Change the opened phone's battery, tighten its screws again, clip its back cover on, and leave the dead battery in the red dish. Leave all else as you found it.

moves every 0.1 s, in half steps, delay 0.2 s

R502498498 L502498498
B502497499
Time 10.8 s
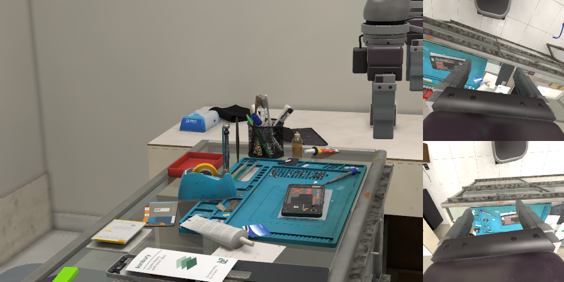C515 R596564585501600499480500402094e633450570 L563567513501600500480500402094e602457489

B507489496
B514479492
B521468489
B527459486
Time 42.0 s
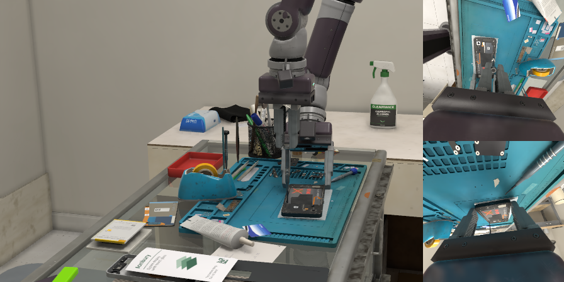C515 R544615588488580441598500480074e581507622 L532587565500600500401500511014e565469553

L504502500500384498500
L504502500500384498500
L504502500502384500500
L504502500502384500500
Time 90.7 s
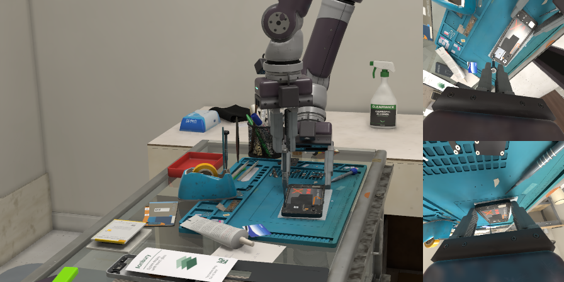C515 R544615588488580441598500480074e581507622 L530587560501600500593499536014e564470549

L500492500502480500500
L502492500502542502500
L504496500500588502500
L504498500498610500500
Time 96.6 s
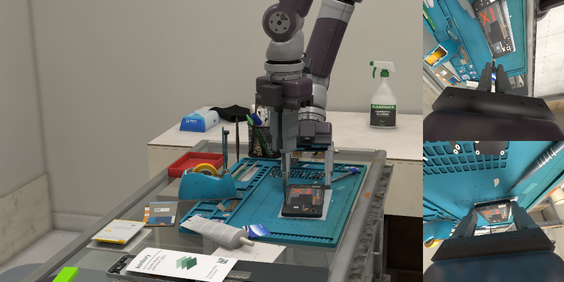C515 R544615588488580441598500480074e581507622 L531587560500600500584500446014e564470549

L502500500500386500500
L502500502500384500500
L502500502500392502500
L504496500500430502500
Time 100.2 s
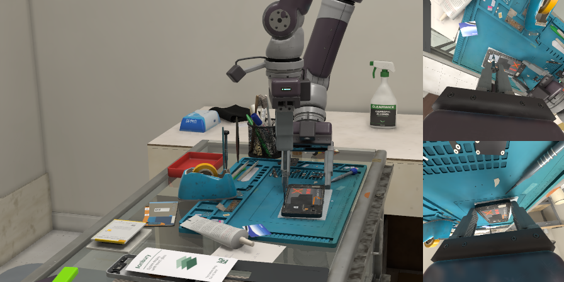C515 R544615588488580441598500480074e581507622 L530586560500600500503500600014e565470549

hold
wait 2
L504502500
L504504500
hold
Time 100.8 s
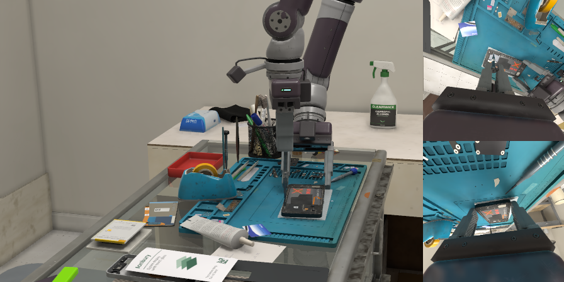C515 R544615588488580441598500480074e581507622 L531587560500600500504500600014e565470549

L502504500
hold
hold
hold
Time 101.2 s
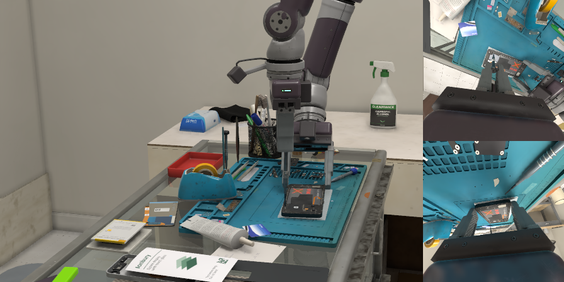C515 R544615588488580441598499480074e581507622 L531587560500600500504500600014e565470549

hold
hold
hold
L502500500500492500500
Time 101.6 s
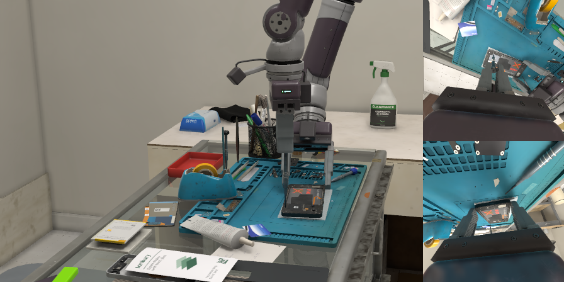C515 R544615588488580441598500480074e581507622 L531587560500600500504500600014e565470549

L502500500500454500500
L502500500500412500500
L504500500500390500500
L504500502500384500500
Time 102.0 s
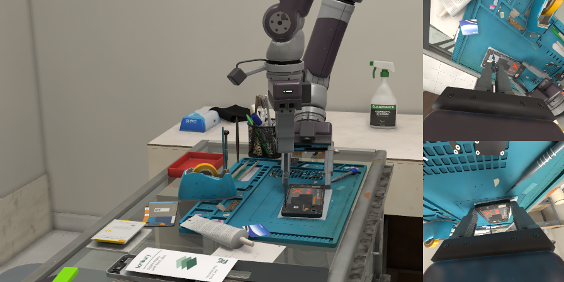C515 R544615588488580441598500480074e581507622 L531587560501600500482500598014e565470549

L504500502500384500500
L502500500500384500500
L502500500500384500500
L502500500500384500500
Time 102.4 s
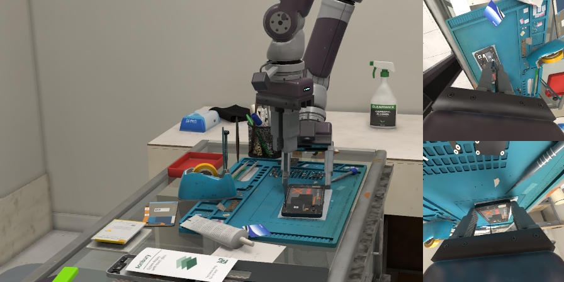C515 R544615588488580441598500480074e581507622 L531587560500600500415500553014e565470549

L502500502500384500500
L502500500500386500500
L502500500500386500500
L502500500500386500500
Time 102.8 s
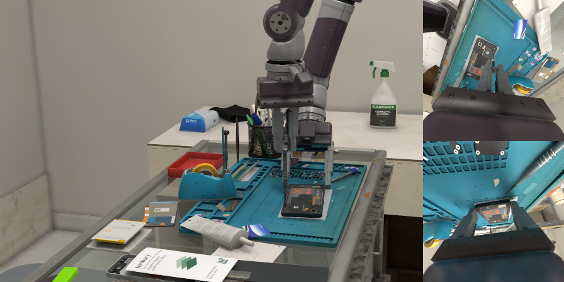C515 R544615588488580441598500480074e581507622 L531587560500600500404500472014e565470549

L502500500500386500500
L502500500500384500500
L502500500500384500500
L502500500500384500500
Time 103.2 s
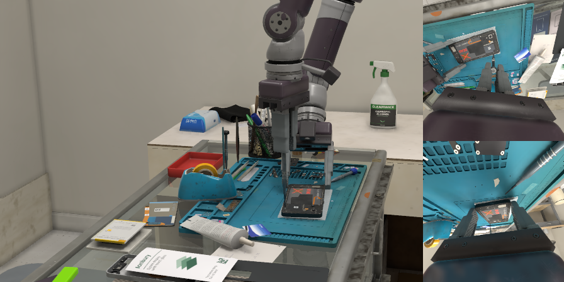C515 R544615588488580441598500480074e581507622 L531587560500600500455500411014e565470549

L502500500502386500500
L502500500502392500500
L502500500500430500500
hold
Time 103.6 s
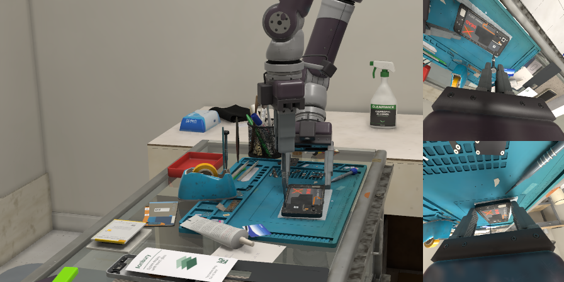C515 R544615588488580441598500480074e581507622 L531587560500600500536500407014e565470549

hold
hold
L502498500
hold
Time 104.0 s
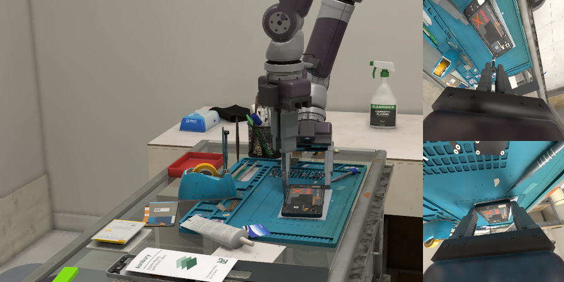C515 R544615588488580441598500480074e581507622 L531587560501600500555500416014e564470549

L504498500
L506498501
L508498499
L508498499
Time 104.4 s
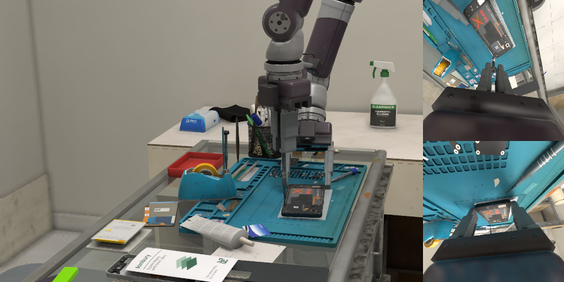C515 R544615588488580441598500480074e581507622 L531587560501600500554500416014e565470549

L508496499
L508494499
L508494499
L506494501
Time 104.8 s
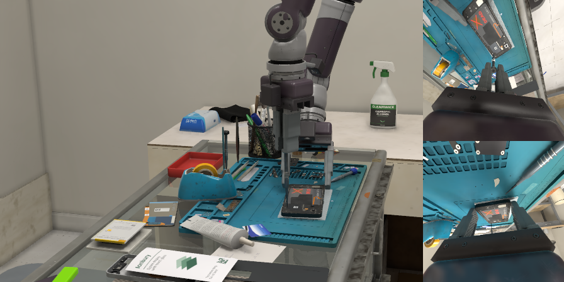C515 R544615588488580441598500480074e581507622 L532587559501600500554500416014e565469549

hold
hold
hold
L502494500500544500500
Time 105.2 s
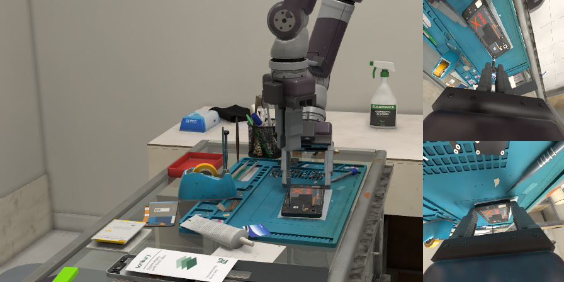C515 R544615588488580441598500480074e581507622 L533586559501600500554500416014e566469549

L500490500500586502500
L498490502500606502500
L498494502500608500500
L498496502500608500500
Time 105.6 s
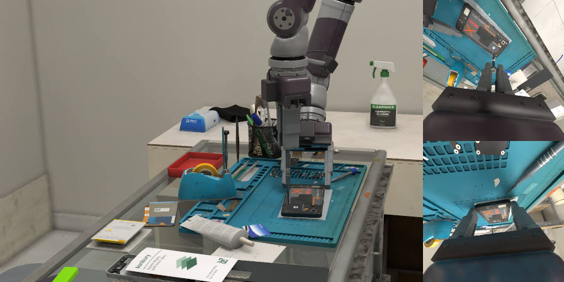C515 R544615588488580441598500480074e581507622 L532585559500600500508500400014e567468549

L498498502500608500500
L500500502498610500500
L500502502498610500500
L502500502500608502500
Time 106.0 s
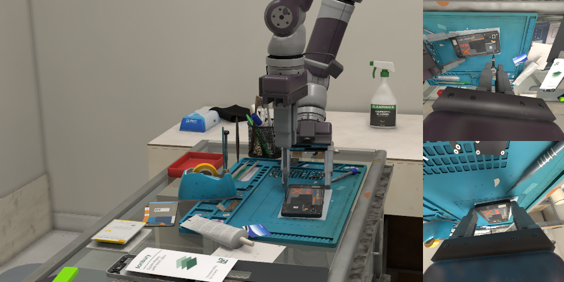C515 R544615588488580441598500480074e581507622 L531585560501600500435501424014e566469549

L502500500500602502500
L504500498500564500500
L504502500500524500500
hold
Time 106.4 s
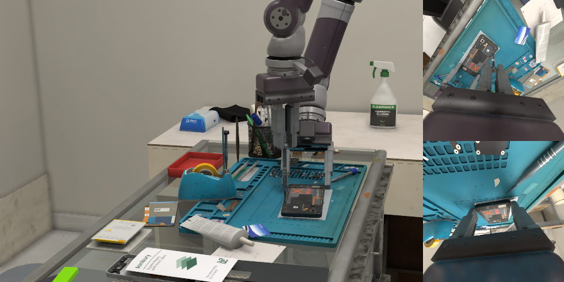C515 R544615588488580441598500480074e581507622 L531586560500600500402500481014e566469549

L502500500
L502498500500500500500
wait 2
L502502498
L500506498
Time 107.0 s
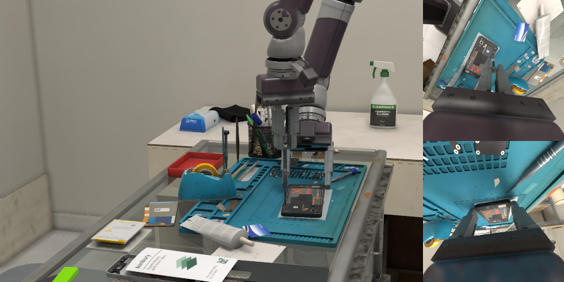C515 R544615588488580441598500480074e581507622 L531586560500600500402500482014e566469549

L500506498
L502504500
hold
hold
